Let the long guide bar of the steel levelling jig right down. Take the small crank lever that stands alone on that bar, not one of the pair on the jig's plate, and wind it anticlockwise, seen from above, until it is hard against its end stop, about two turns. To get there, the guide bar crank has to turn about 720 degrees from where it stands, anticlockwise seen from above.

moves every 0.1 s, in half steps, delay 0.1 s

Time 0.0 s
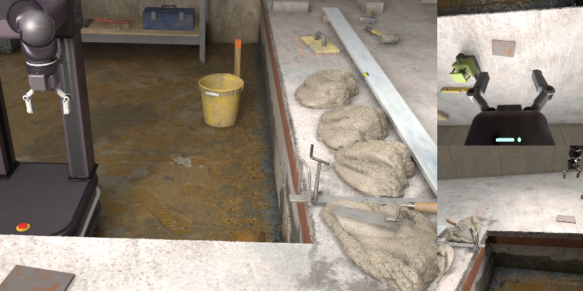C529 R405631526500600500600500498070e392582547

hold
R512500504498504500500
R532500508496508498500
R558500514494512494500
R582498520490518492500
R600498524488524488500
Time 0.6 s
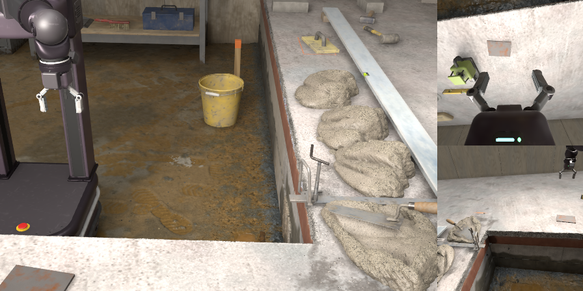C529 R417631529503600495599496488070e401582551

R612496528488528484500
R618496530488530482500
R620494532490530480500
R620492534492530478500
R618490534494530478500
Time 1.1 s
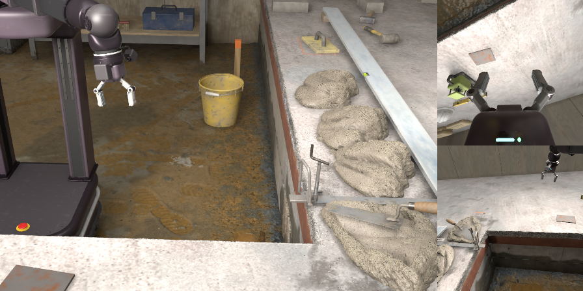C529 R449630537516597482590478463070e424582563

R616492534498528480500
R618494536502528482500
R618496538506530484500
R616498538510530486500
R614498540512530488500
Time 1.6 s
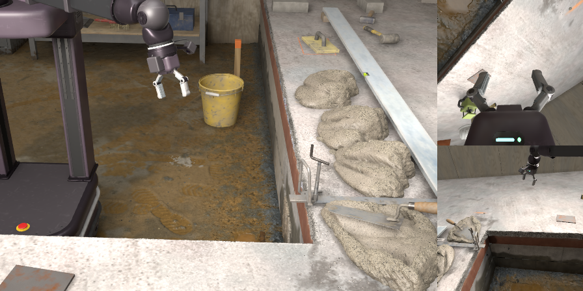C529 R484628548526594479570467436070e449582572

R614498542512530488500
R614498544512530488500
R614498546512530488500
R612498548512532490500
R610500548514532490500
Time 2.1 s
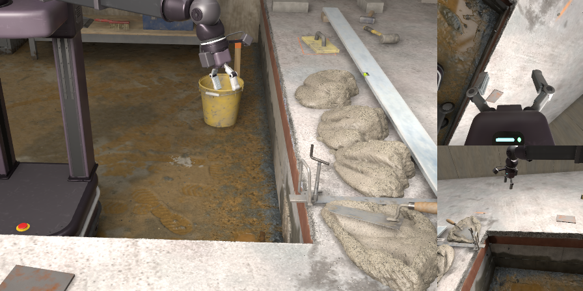C529 R513628559529594481547469417070e477582581

R610498550514532490500
R608498552514530490500
R608498556514530490500
R608498556514532490500
R608498558514534490500
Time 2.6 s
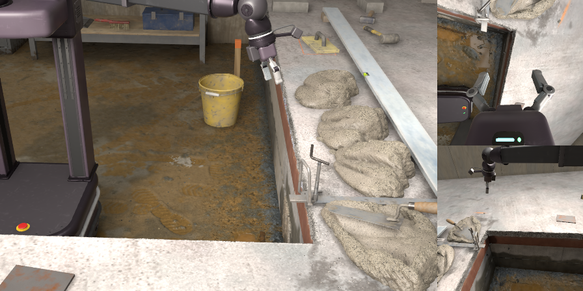C529 R543628574532593484517478404070e504582592

R608498560516532490500
R600498558514530490500
R590498552514528492500
R572498544512524494500
R554500534508518496500
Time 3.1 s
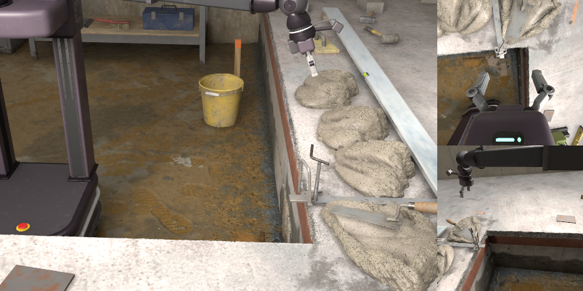C529 R569627589535593487489490401070e528582603

R530498522504510496500
R512498508
hold
hold
hold
R498504500
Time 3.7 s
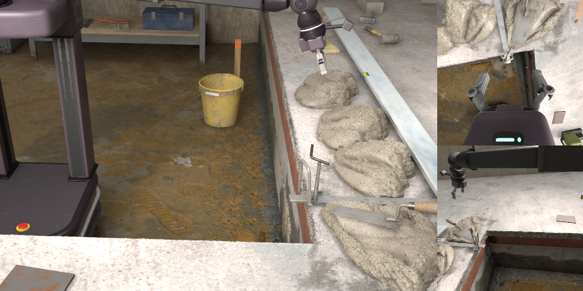C529 R573627592536592487484492402070e531582605

R498510500e500510498
R500520500e502520498
R500530500e502530498
R500542500e502538498
R500550500e504544498
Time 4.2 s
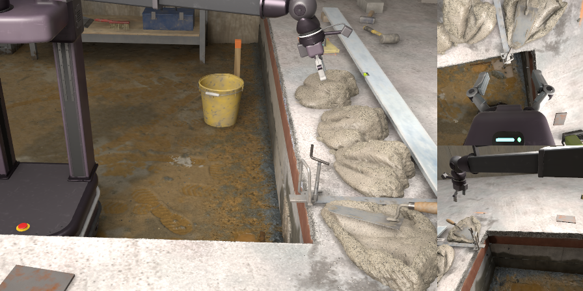C529 R572634592536592487484492402070e531589605

R500558500e508544496
R500556500500500500500e506544498
R500556500e504544498
R500556500e502544498
R500554500e502544498
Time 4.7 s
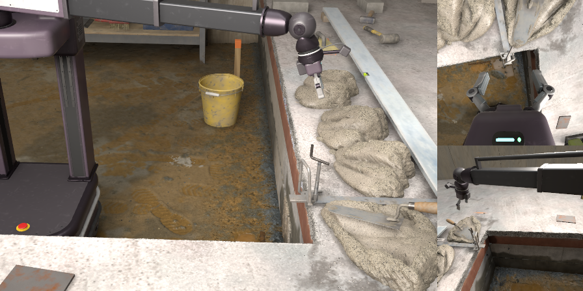C529 R573647592534593488484493401070e532601605

R500554500e500544498
R500554500e500544498
R500554500e500544498
R500556500e502544498
R500554500e502544498
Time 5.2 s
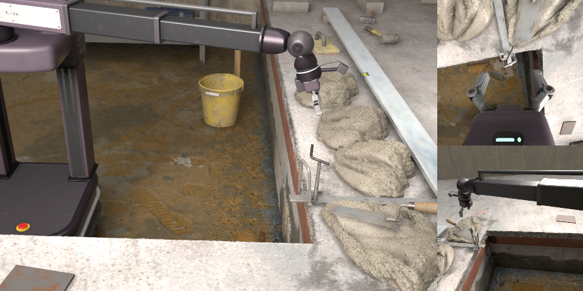C529 R573659592535593488484493401070e532614605

R500554500e500544498
R500554500e500544498
R500554500e500544498
R500554500e502544498
R500554500e502544498
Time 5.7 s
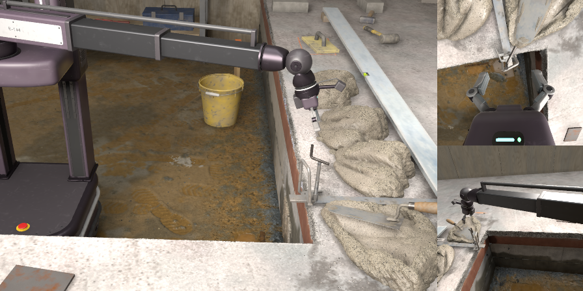C529 R573673592535593487484493401070e532626605

R500554500e500544498
R500550500e500544500
R500542500e496544500
R500532500e496534500
R500516500e498516500
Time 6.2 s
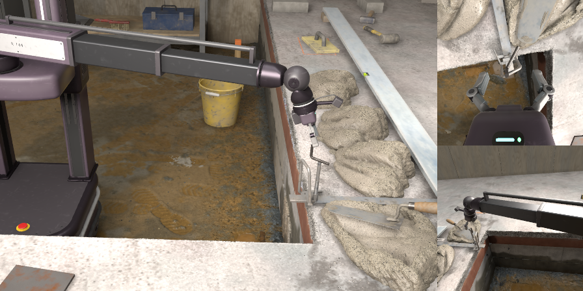C529 R573683592536592487484492402070e532638605

hold
hold
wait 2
R500502500
R500506498
R500510498
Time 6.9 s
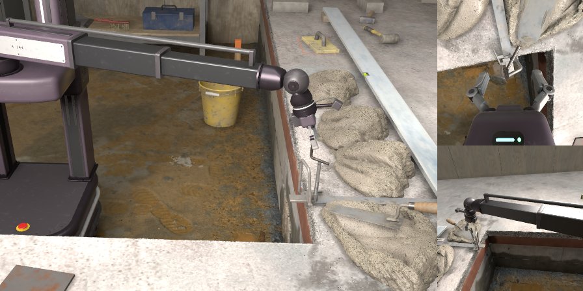C529 R573684592536592487484492402070e532639605

hold
hold
hold
R496506504504500508496
R494510506506500516479
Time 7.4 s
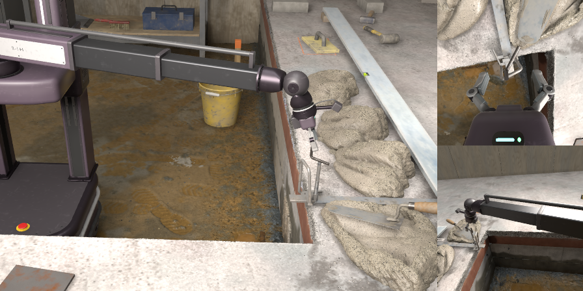C529 R572685592535593487484492402070e532640605

R496510506506500520500
R496510506508500520468
R496508506508500518500
R496506504506500516485
R496502504504500512500
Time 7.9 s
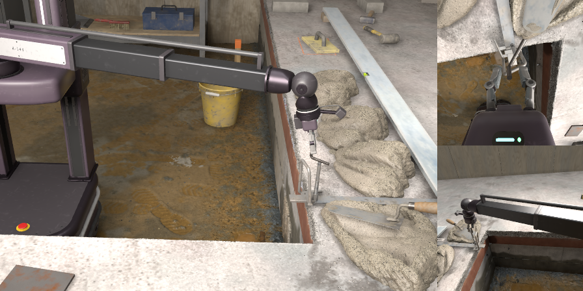C529 R571688593519598494485496401029e539640604

R498500502502500506473
hold
hold
hold
hold
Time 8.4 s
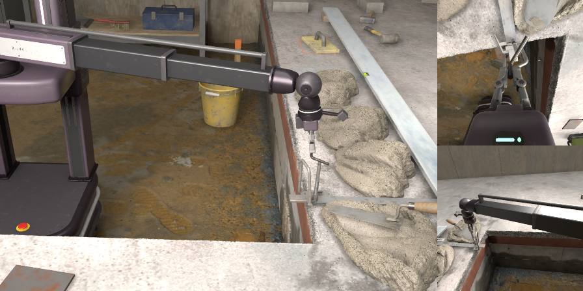C529 R571688594515599495485497401008e540640603

hold
R498500498500494502500
R494500494498474506500
R490502488494450510500
R490502480492428512500
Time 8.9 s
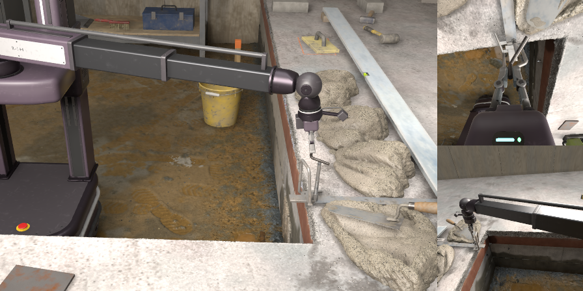C529 R570688593513599497499497400008e540640601

R490502476490414512500
R494502472488410512500
R500502470488408510500
R506502470488406508500
R512502472486404506500
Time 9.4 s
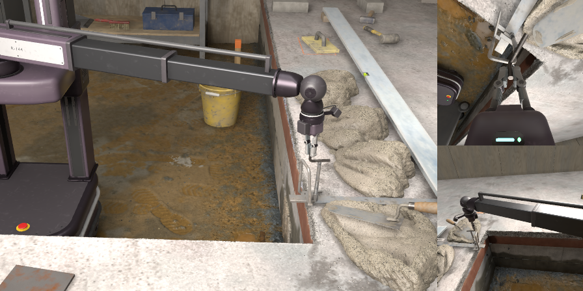C529 R569688587505600498572494430008e544640595

R516502474484404504500
R522500478484404500500
R526500482486402496500
R528498488486402494500
R528496494486404494500
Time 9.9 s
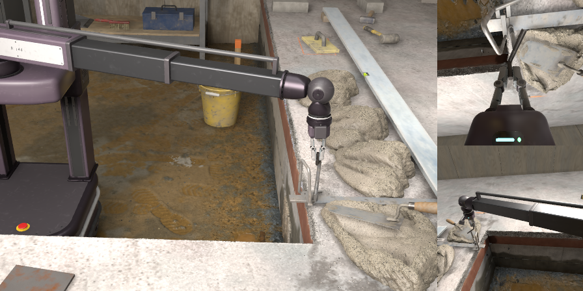C529 R575688581508599490597494522008e548640594

R528496500486404492500
R528494506486404492500
R524492512486404492500
R520492518486406494500
R518494522486406498500
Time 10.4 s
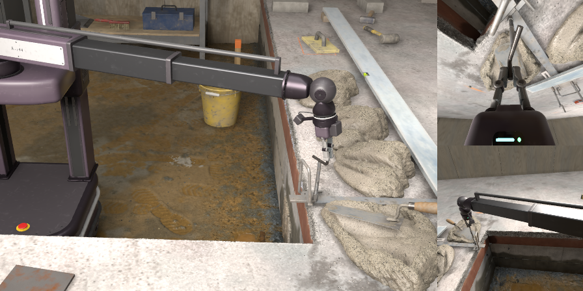C529 R582688583522597491542499591008e548640596

R514496524486406500500
R510496528484404502500
R504498528482406504500
R498500530480406506500
R494500528480406508500
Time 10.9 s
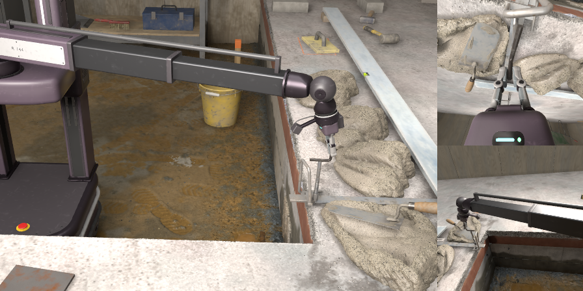C529 R584688590523597499464510593009e549640598

R490502526482406510500
R484502524482404512500
R480502520482404510500
R476502516484404510500
R474504510484404508500
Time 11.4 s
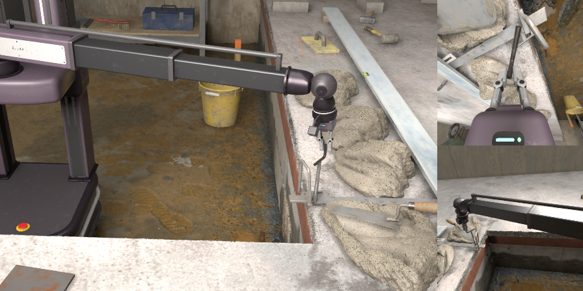C529 R580688596513599501405512528009e550640603

R474502504484404504500
R474502498486406500500
R474502492486406498500
R476500486486408496500
R482500484488420496500
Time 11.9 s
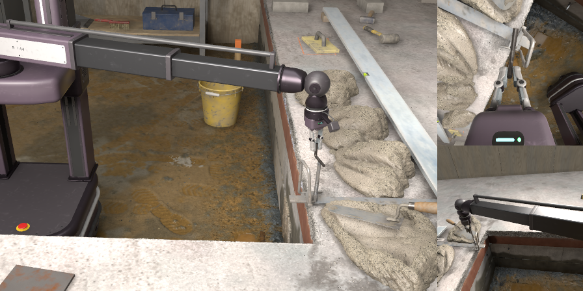C529 R573688596510599496418506443008e544640605

R486498482492434494500
R492498486494458496500
hold
hold
R500498498500500498516
